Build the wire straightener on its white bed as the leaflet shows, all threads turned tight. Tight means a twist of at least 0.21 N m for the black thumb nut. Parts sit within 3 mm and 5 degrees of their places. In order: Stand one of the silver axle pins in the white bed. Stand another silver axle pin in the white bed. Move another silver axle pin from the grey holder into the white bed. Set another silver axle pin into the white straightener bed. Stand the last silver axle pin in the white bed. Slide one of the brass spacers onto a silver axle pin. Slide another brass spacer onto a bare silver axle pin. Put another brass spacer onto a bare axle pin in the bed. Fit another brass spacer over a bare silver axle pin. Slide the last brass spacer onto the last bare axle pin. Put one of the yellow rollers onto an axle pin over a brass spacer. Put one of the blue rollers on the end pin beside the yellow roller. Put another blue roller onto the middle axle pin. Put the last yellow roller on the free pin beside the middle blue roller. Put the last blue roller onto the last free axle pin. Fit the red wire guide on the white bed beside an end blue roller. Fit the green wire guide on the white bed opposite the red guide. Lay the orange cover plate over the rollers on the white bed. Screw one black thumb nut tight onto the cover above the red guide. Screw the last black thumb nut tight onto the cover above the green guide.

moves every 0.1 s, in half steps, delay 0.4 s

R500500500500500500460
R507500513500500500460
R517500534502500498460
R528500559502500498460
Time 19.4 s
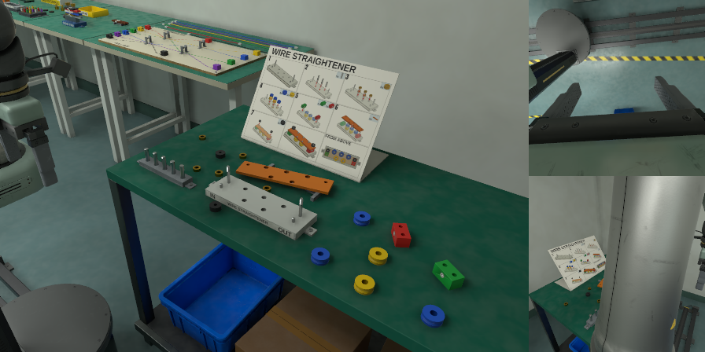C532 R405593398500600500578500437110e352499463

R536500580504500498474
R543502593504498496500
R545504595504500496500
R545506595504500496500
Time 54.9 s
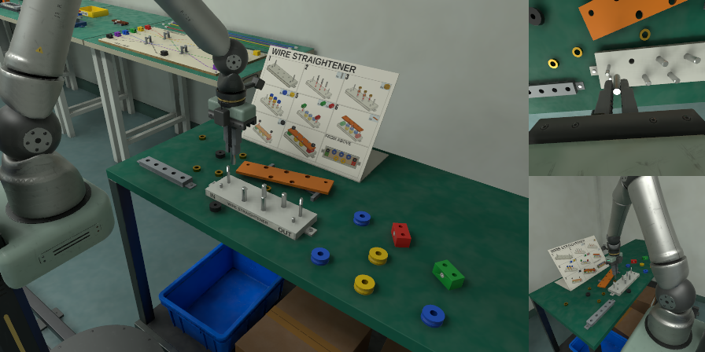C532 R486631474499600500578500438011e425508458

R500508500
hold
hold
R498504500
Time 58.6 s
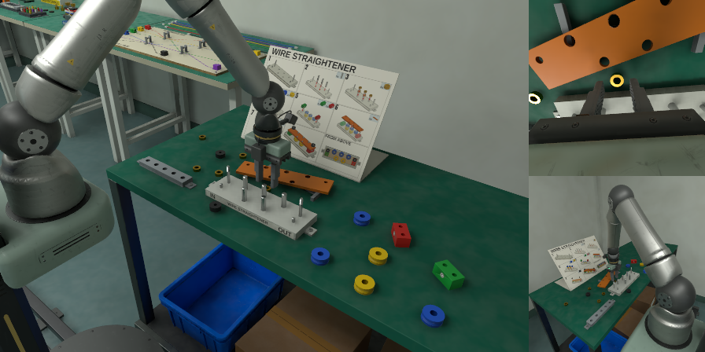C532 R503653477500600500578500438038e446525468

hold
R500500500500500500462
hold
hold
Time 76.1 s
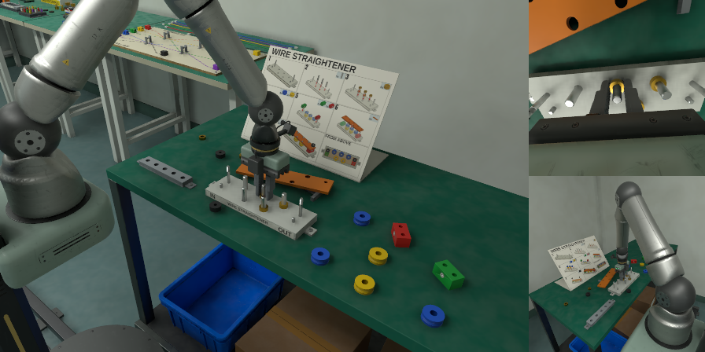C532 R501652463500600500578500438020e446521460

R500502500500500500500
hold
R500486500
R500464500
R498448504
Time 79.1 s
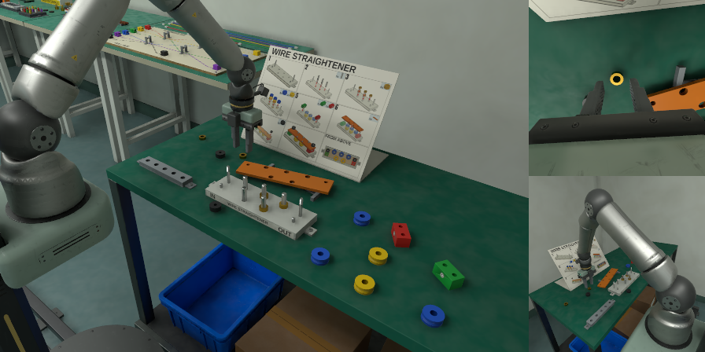C532 R486653520500600500578500438038e432529488

hold
hold
R500500500500500500462
hold
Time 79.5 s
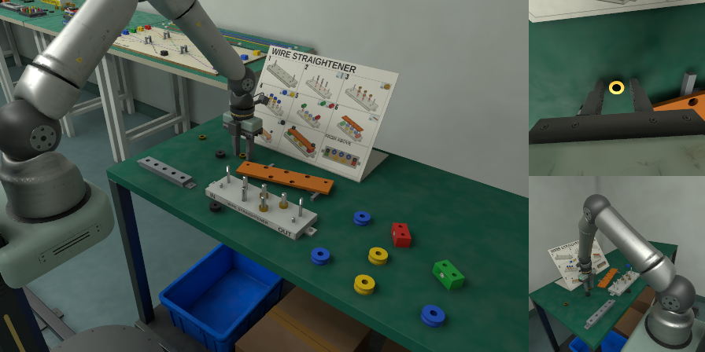C532 R486656521500600500578500438038e434531489

hold
hold
R500490498
R500470496
R500450482
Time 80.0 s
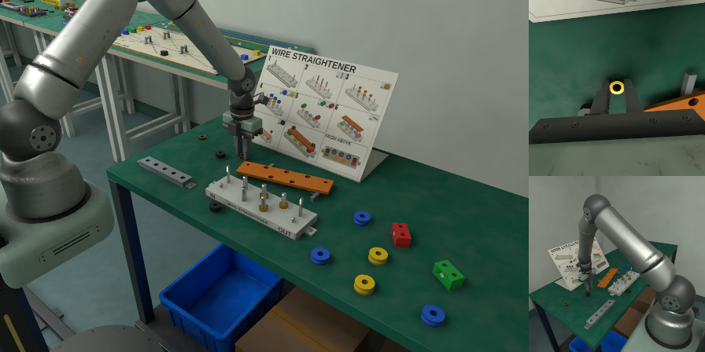C532 R486656521500600500578500438020e434531489

R502436460
R504436438
R503448422
R504464414
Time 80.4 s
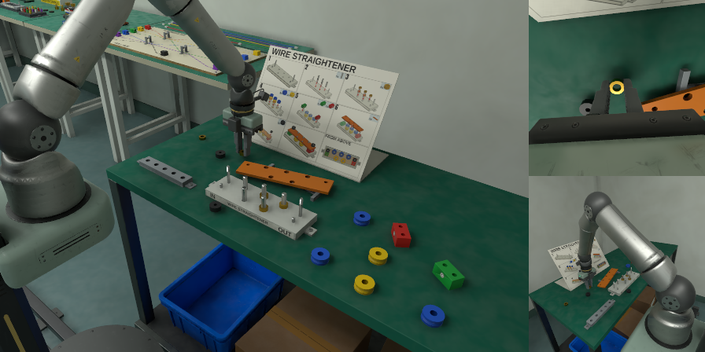C532 R486652520500600500578500438020e432529488

R505476408
R505484406
R505490404
R507494404
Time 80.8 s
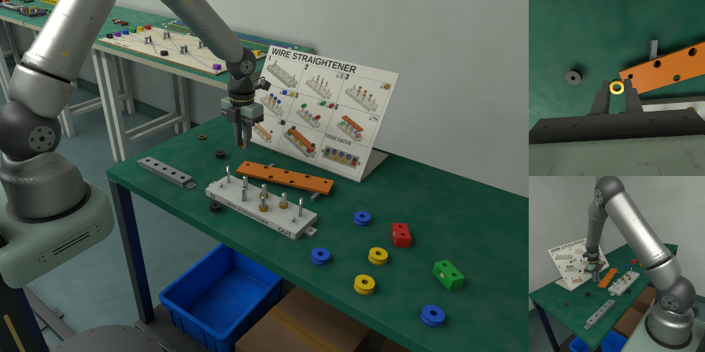C532 R487639505500600500578500438020e429519478

R507498404e501486464
R505500406
R504504412
R505510428
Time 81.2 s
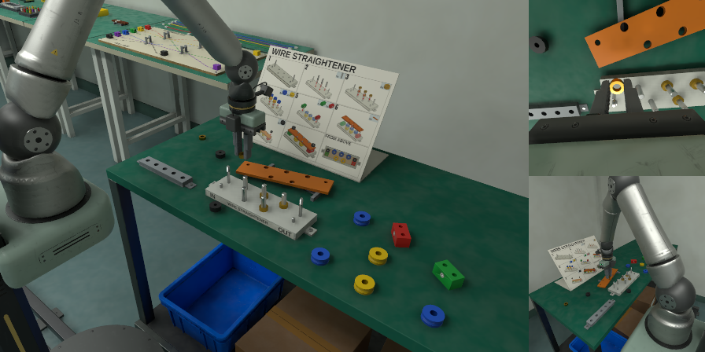C532 R488636484500600500578500438020e428512466

R502520456
R500520480
R501510494
hold
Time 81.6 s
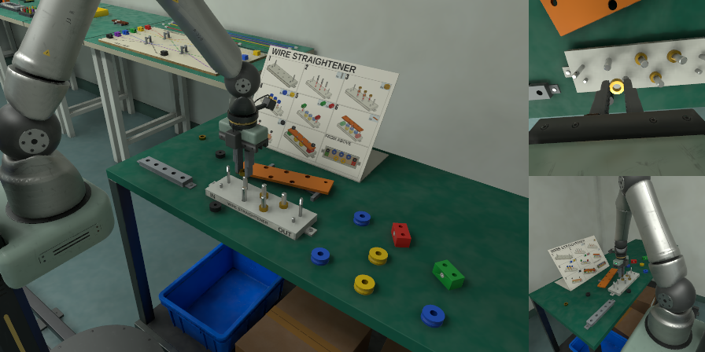C532 R489637462500600500578500438020e431510457

hold
R500504500
R500510500
R500516500
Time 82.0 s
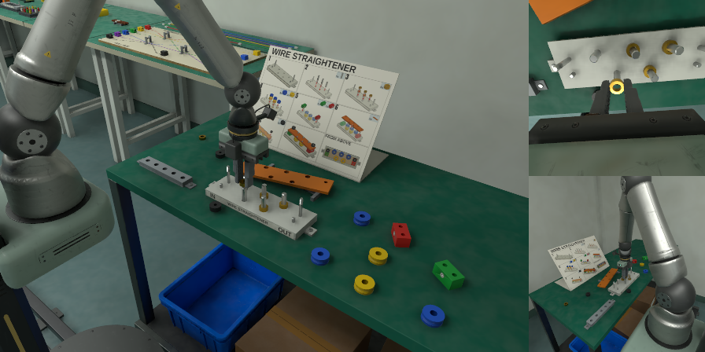C532 R489640460500600500578500438020e433511456

R500520500
R500526500
R500530500
R500530500
R500528500
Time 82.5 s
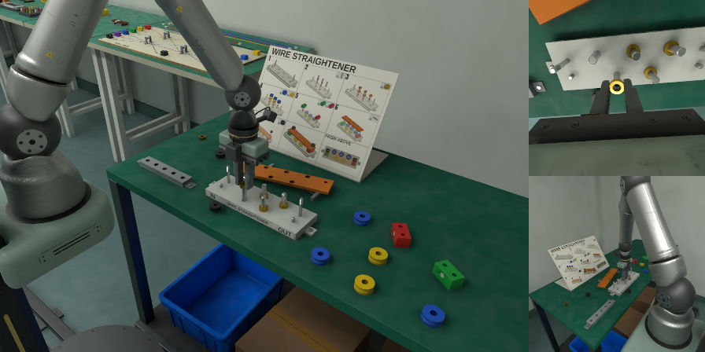C532 R489642460500600500578500438020e434512457

R500522500
R500516500
R500508500
hold
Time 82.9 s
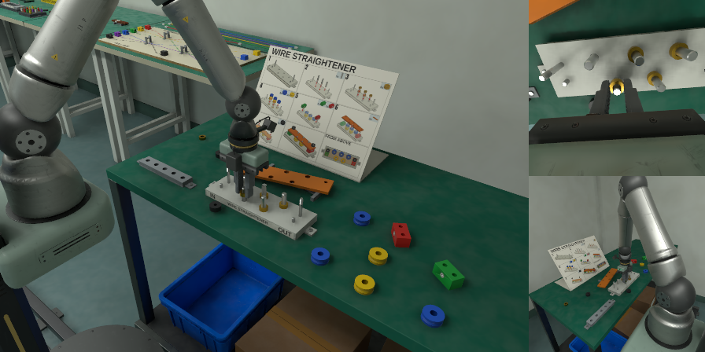C532 R489648460500600500578500438020e438515458

hold
R500502500500500500518
hold
hold
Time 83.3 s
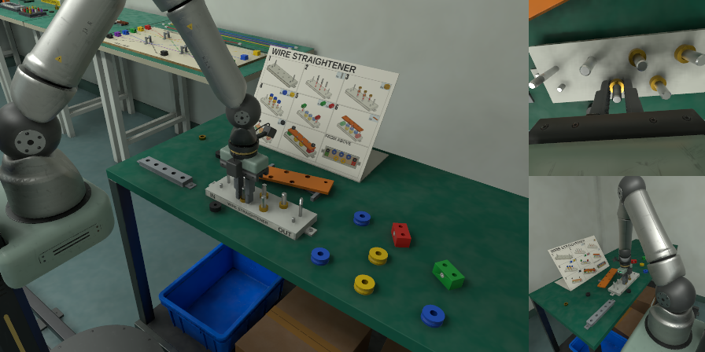C532 R489652460500600500578500438020e441517458

hold
R500486500
R500464500
R497444506
R493432515
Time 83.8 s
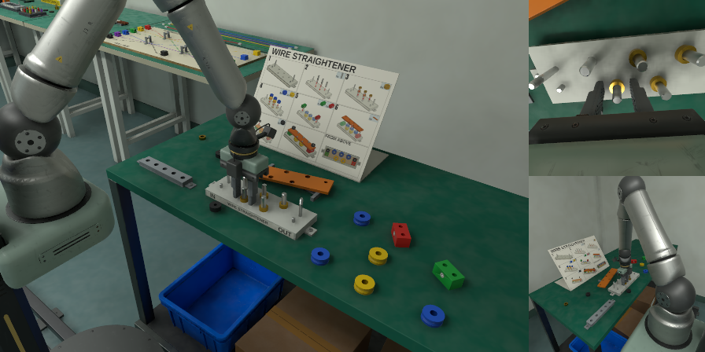C532 R489652460500600500578500438038e441517458

R484440539
R471460570
R463480591
R461490597
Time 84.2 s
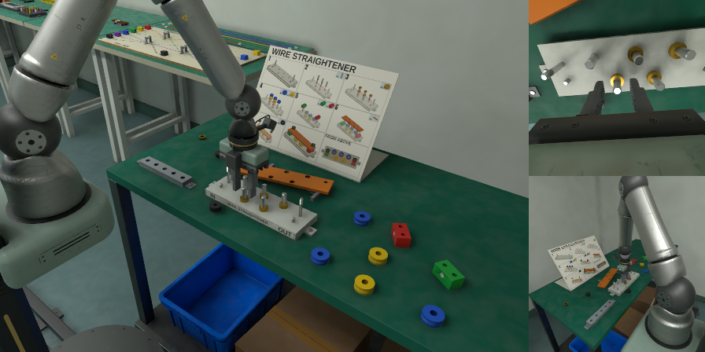C532 R489643461500600500578500438038e433511457

R459498596
R458500598
R460502599
R460502599e476512546
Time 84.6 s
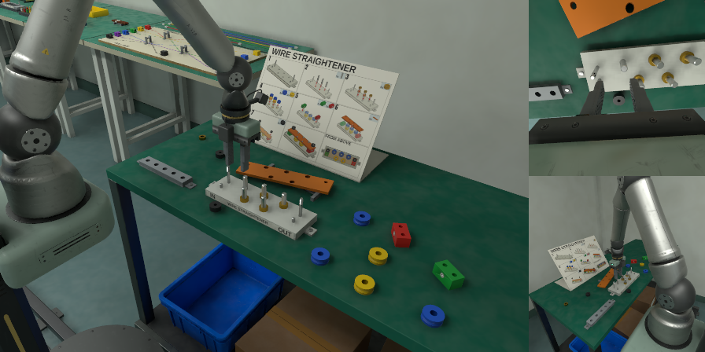C532 R483635474500600500578500438038e425508460

R460502599
R459506596
R461508597
R458508598
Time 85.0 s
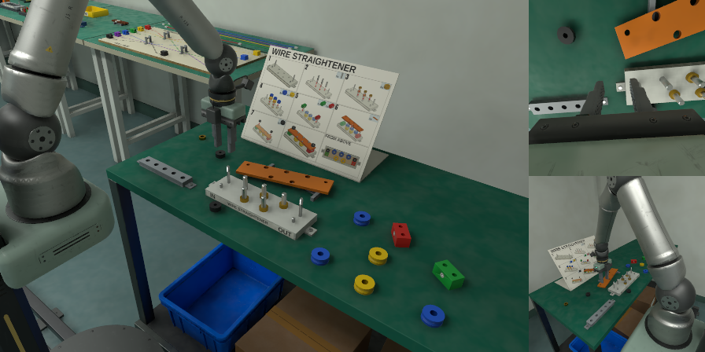C532 R474635496500600500578500438038e420509468

R459510596
R461516595
R461524595
R463534591
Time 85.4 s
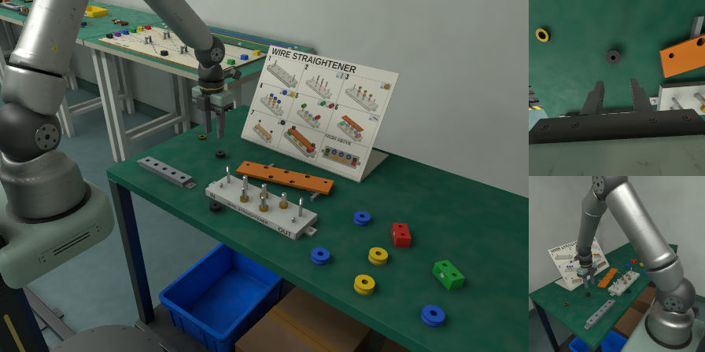C532 R464636520500600500578500438038e414514481

R471540570
R484542539
R494532516
R500516504
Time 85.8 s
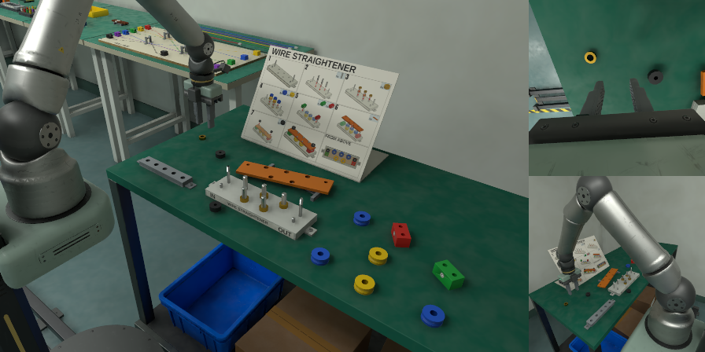C532 R456639539500600500578500438038e411520490

hold
hold
hold
R500518500
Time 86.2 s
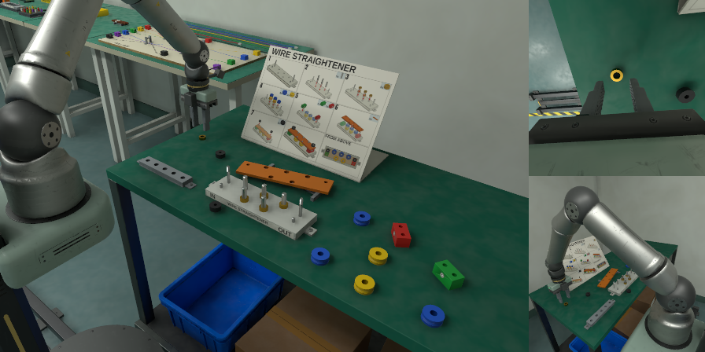C532 R452648549500600500578500438038e411527498

R502538502
R502540502
R502530500
R500516500
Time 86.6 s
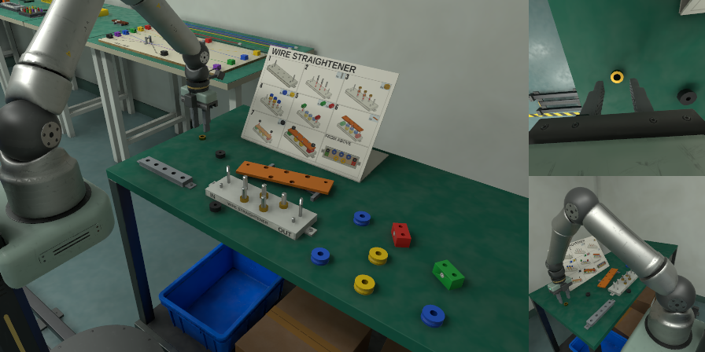C532 R452649549500600500578500438038e411527498

hold
hold
hold
R500500500500500500462
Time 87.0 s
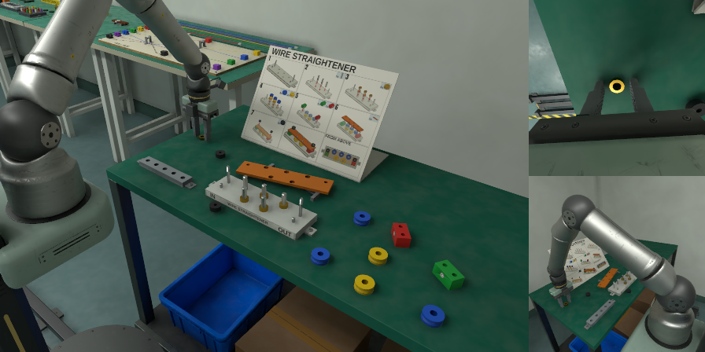C532 R452656550500600500578500438038e413532501

hold
hold
hold
R502496498
R505476494
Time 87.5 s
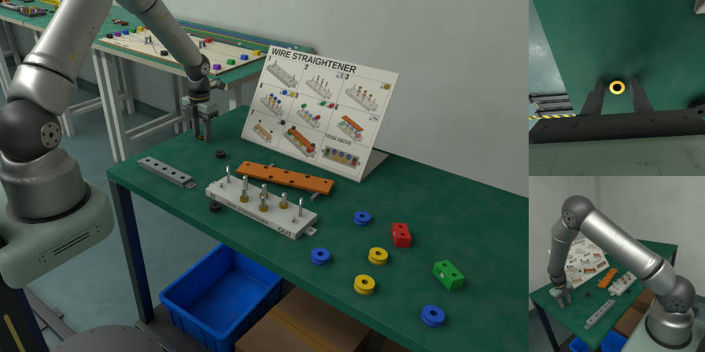C532 R452656550500600500578500438027e413532501

R507454485
R518438460
R530436435e497450449
R540448417
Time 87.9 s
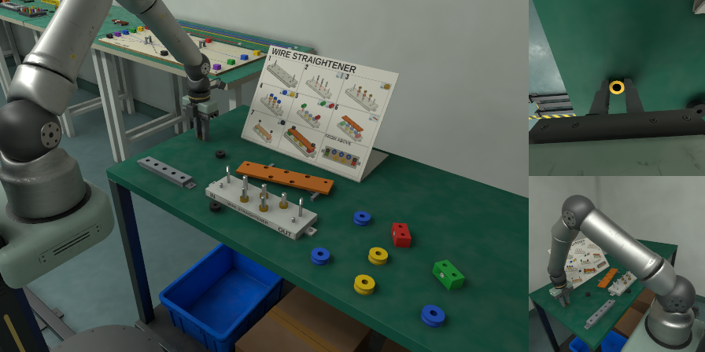C532 R453656549500600500578500438021e413532501

R543464410
R547474404
R548480402
R546488402
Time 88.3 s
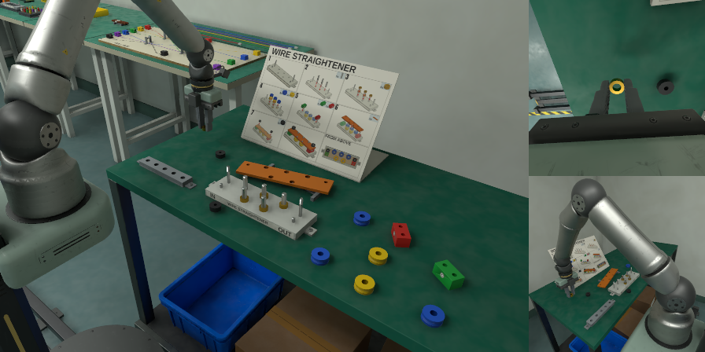C532 R458642539500600501578500438021e412523493

R546492402
R548494402
R548496402
R548498402
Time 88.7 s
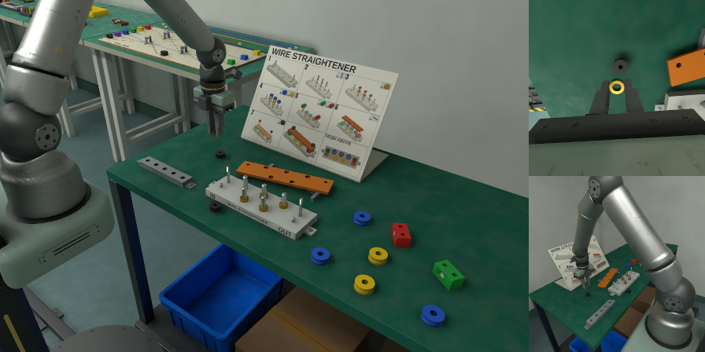C532 R468637517500600500578501438021e416515480

R548500402
R547500404
R543504410
R530514437
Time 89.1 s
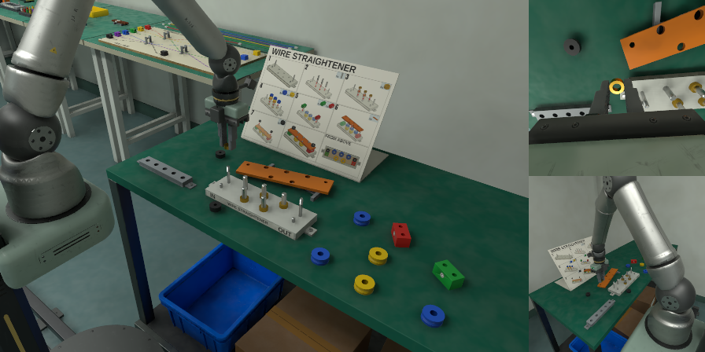C532 R478636495500600500578500438021e422511470

R515524465
R507518487
R502506496
R500500500
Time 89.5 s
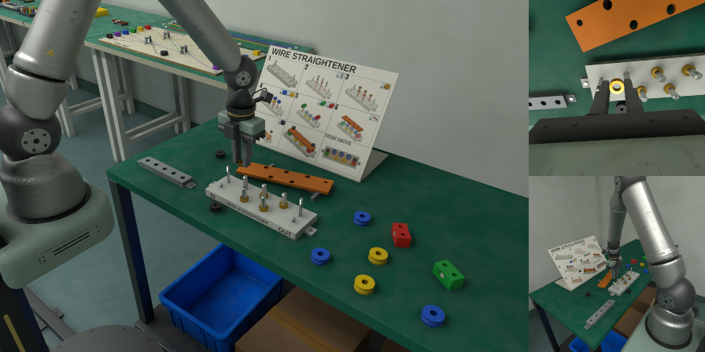C532 R488637475500600500578501438021e429511462

hold
hold
R500504500
R500510500
R500516500
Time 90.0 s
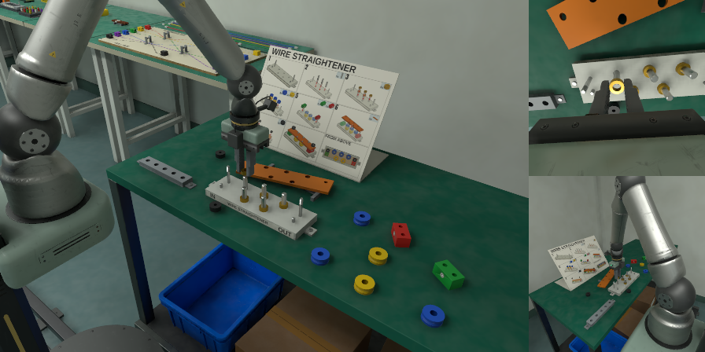C532 R490640472500600500578500438021e432512461

R498520500
R498526500
R500530500
R500530500
R500528500
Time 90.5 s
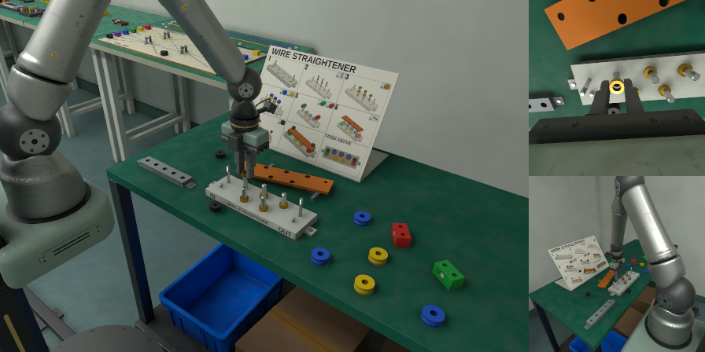C532 R490642472500600500578500438021e433513461

R500522500
R500516500
hold
hold
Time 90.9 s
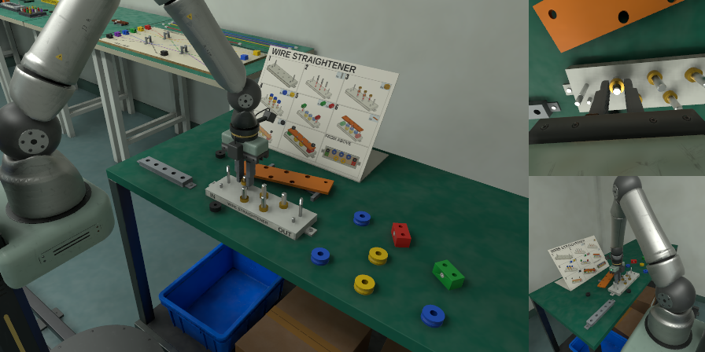C532 R489649472500600500578500438021e438517463

R500502502500500500531
hold
hold
hold
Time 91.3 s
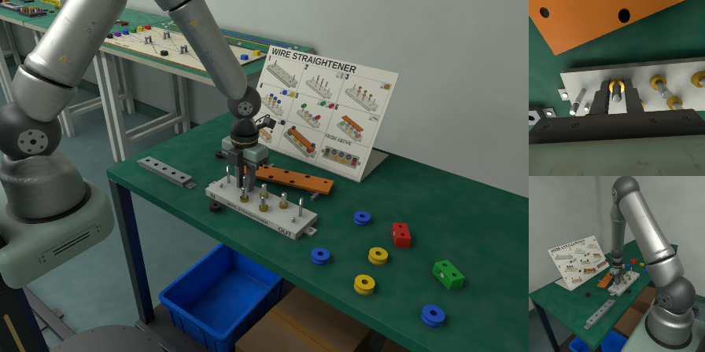C532 R489652472500600500578500438021e440518464

R500496498
R500480498e486490503
R500462500
R500442502
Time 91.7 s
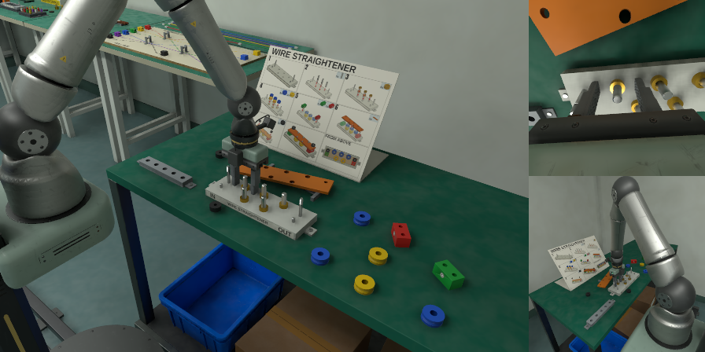C532 R489652472500600500578500438052e440518464

R500430500
R500438500
R500458500
R500480498
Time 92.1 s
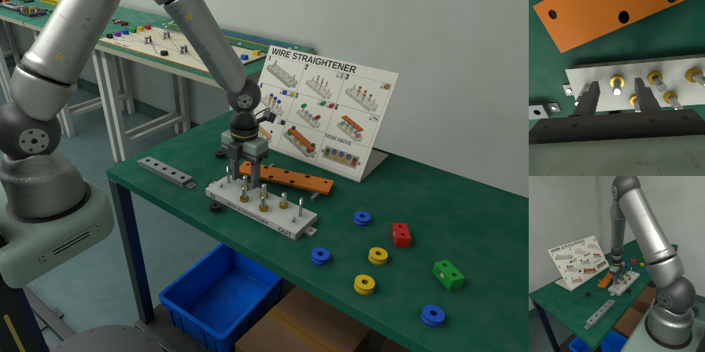C532 R489646472500600500578500438052e437516464

R500494500
hold
hold
hold
